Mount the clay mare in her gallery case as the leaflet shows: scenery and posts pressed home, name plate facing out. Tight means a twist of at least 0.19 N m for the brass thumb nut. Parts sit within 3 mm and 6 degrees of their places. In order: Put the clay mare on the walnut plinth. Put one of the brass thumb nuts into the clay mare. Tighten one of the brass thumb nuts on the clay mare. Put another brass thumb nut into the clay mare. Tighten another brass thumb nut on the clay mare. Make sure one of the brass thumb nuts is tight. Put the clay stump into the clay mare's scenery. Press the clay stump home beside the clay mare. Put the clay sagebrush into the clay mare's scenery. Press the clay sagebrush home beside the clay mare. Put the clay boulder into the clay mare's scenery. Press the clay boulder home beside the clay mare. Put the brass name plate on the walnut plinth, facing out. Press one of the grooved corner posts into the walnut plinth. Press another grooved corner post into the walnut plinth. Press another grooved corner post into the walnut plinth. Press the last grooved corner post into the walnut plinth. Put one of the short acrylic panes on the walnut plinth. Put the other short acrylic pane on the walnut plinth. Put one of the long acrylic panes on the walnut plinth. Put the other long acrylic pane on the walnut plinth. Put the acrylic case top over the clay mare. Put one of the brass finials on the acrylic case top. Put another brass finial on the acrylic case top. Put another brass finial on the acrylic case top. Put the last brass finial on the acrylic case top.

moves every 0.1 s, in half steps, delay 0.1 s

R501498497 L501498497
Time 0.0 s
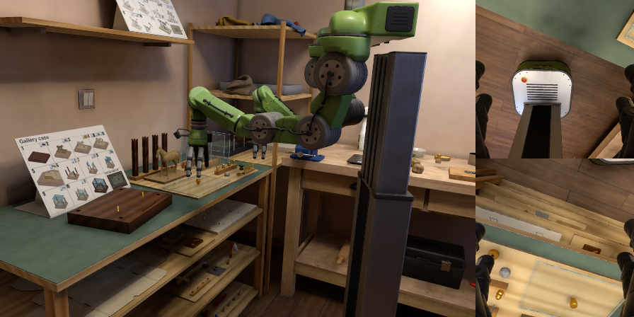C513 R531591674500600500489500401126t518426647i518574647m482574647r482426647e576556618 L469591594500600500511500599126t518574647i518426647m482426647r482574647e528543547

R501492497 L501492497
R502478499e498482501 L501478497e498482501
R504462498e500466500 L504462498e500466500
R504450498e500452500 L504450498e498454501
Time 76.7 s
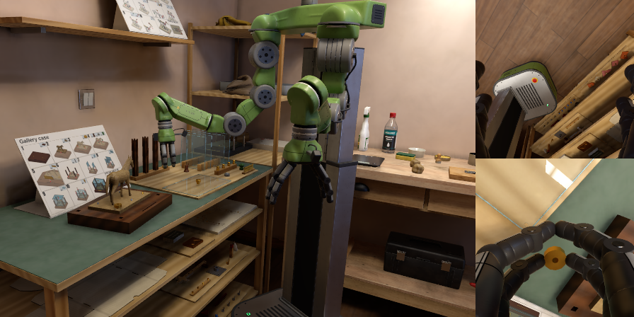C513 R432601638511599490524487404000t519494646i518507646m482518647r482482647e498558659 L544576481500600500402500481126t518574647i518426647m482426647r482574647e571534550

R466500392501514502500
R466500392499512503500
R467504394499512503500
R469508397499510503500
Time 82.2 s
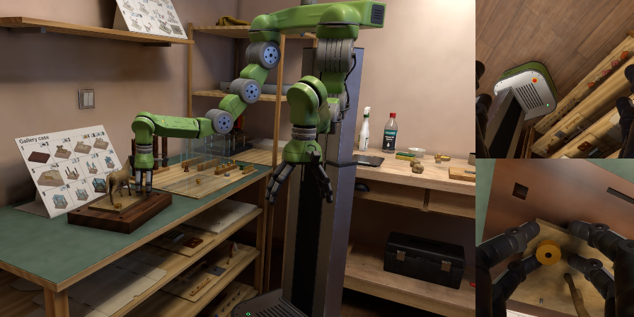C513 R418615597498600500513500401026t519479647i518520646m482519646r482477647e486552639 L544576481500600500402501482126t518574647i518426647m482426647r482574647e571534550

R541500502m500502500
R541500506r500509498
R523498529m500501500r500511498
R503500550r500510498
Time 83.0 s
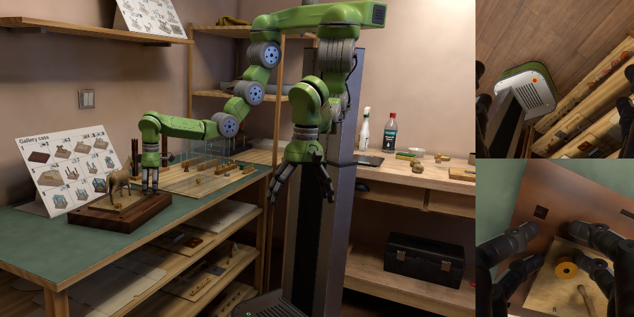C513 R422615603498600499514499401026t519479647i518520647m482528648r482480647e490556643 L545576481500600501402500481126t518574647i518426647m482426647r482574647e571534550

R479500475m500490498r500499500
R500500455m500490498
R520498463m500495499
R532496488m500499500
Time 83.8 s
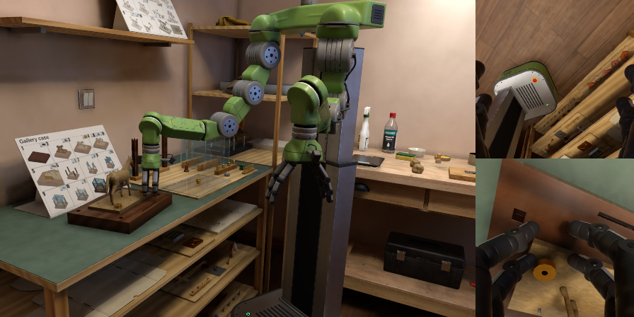C513 R425615597497600500513500401026t519479647i518520647m482521646r482476647e491556640 L544576481500600500402500481126t518574647i518426647m482426647r482574647e571534550

R482500540r500502499
R470500517r500499501
R463498503r500497501
R465500497m500493499r500498501
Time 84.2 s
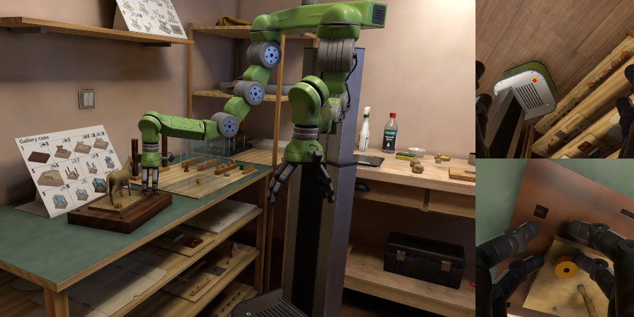C513 R421615602498600499514500401026t519479647i518520646m482529648r482480646e489555642 L545576481500600501402500481126t518574647i518426647m482426647r482574647e571534550

R479500475m500490499
R499500453m500489498
R520498463m500495499
R532496488m500499500
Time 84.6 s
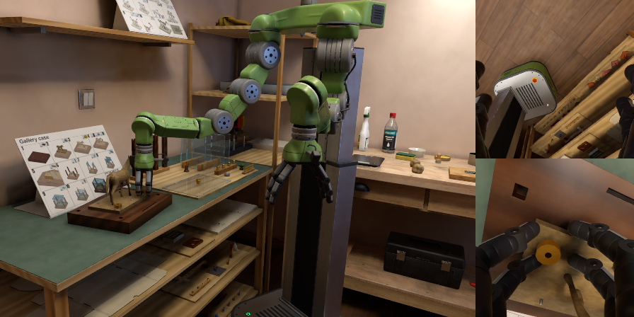C513 R418615597498600500513500401027t519477647i518520646m482519646r482477647e486552639 L544576481500600500402500482126t518574647i518426647m482426647r482574647e571534550

R538500501m500502500
R539500507r500509498
R523498529r500511497
R503498550r500511497
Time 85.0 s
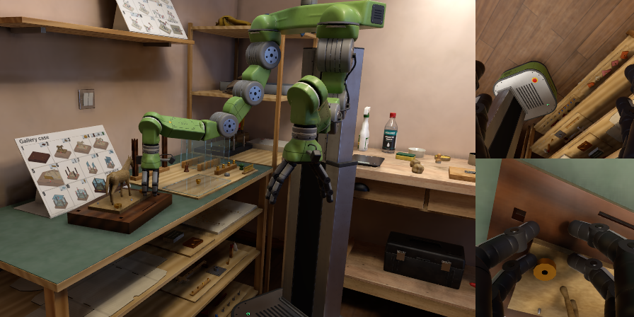C513 R425615599497600500513500401026t519479647i518520646m482520646r482478647e492556641 L544576481500600500402500481126t518574647i518426647m482426647r482574647e571534550

R485500541r500502500
R472502516r500499501
R463498503r500497501
R462498496m500494499
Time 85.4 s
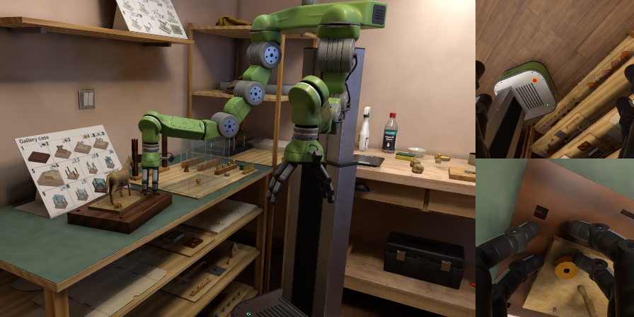C513 R421615602498600499514500401026t519479647i518520646m482529648r482480646e489555642 L545576481500600501402500481126t518574647i518426647m482426647r482574647e571534550

R479500475m500490499
R499500453m500489498
R520498463m500495499
R532496488m500499500
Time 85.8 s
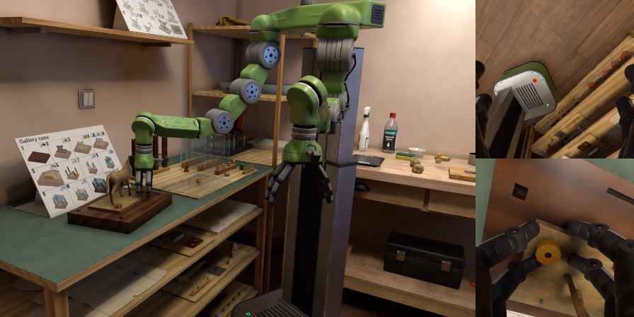C513 R418615597498600500513500401028t519477647i518520647m482519646r482477647e486552639 L544576481500600500402500482126t518574647i518426647m482426647r482574647e571534550

R540498500m500502500
R539498507r500509498
R523498529m500502500r500511498
R503500550r500510498
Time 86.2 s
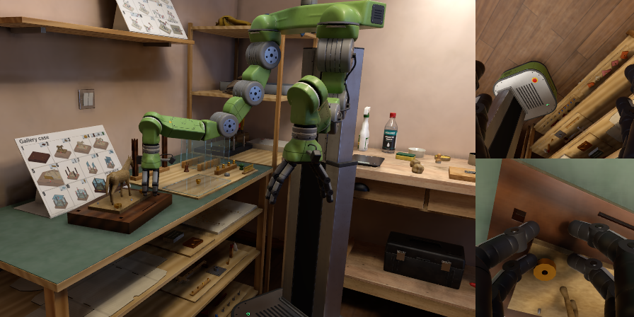C513 R425615599497600500513500401026t519479647i518520647m482520646r482478647e492556641 L545576481500600500402500481126t518574647i518426647m482426647r482574647e571534550

R483502542r500503500
R470500517r500499500
R463498503
R464498495m500493499r500498500
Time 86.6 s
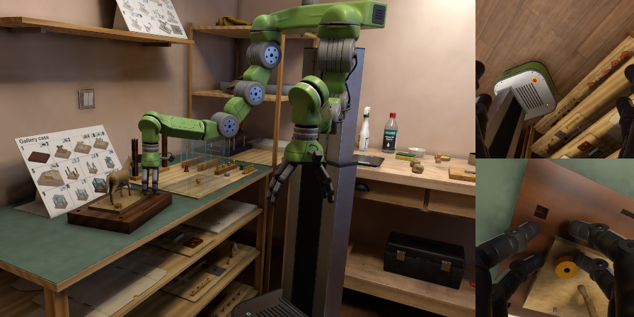C513 R421615603498600499514500401026t519479647i518520646m482529648r482480646e489555642 L545576481500600501402500481126t518574647i518426647m482426647r482574647e571534550

R478500473m500489498
R499498453m500489498
R520498463m500495499
R532498488m500500501
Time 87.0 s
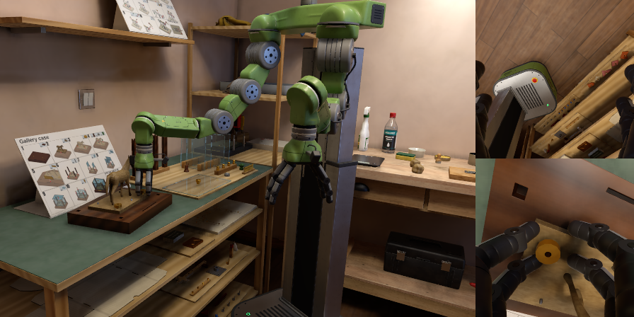C513 R418615596498600500513500401026t519479647i518520647m482519646r482476647e485552638 L544576481500600500402500482126t518574647i518426647m482426647r482574647e571534550

R541500502m500502501
R542500508r500510498
R523498529m500501500r500512498
R502498548r500510498
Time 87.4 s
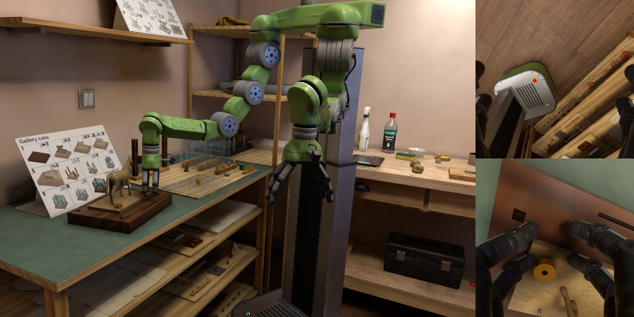C513 R425615597497600499513500401026t519479647i518520647m482520647r482477647e491555640 L544576481500600500402500481126t518574647i518426647m482426647r482574647e571534550

R482500540r500502500
R470500517r500498501
R464498504r500497501
R464498500
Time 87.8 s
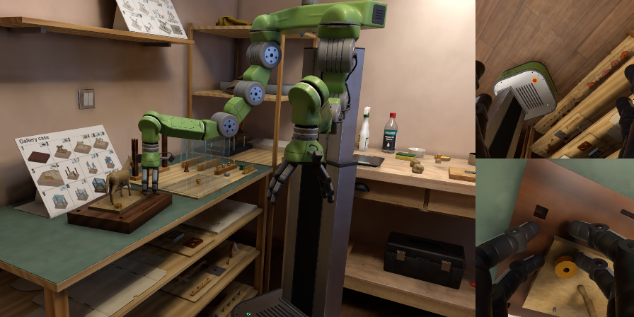C513 R422615603498600499513500401026t519479647i518520647m482528648r482481647e490556643 L545576481500600501402500481126t518574647i518426647m482426647r482574647e571534550

R488500490m500490498
R513500480m500489497
R518498487m500490497
Rm500495498
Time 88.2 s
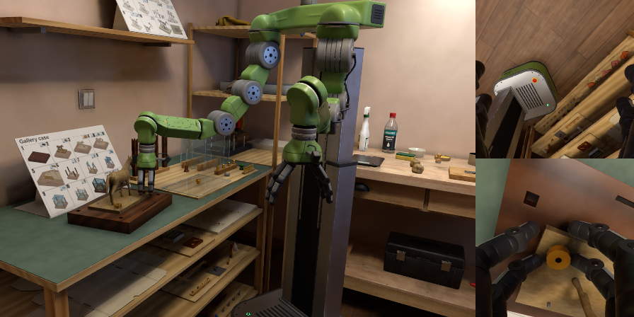C513 R420615600498600500513500401026t519479647i518520646m482520646r482479647e488554641 L544576481500600501402500482126t518574647i518426647m482426647r482574647e571534550

R504498500m500499500
Rm500500501
R499500498
R493498486m500501500
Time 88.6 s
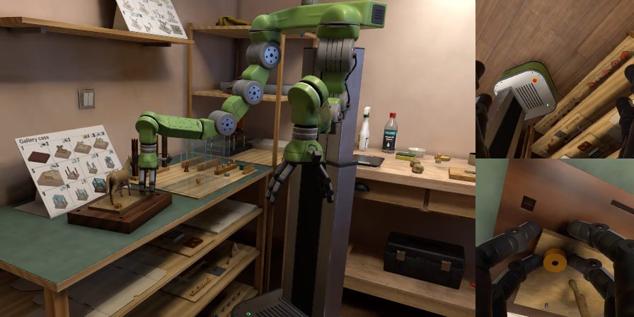C513 R421615599497600500513500401026t519479647i518520646m482520647r482479647e488554640 L544576481500600500402500481126t518574647i518426647m482426647r482574647e571534550

R488498472500498500500m500501500
R503496479
R523498493m500501500r500506498
R537500502r500510498
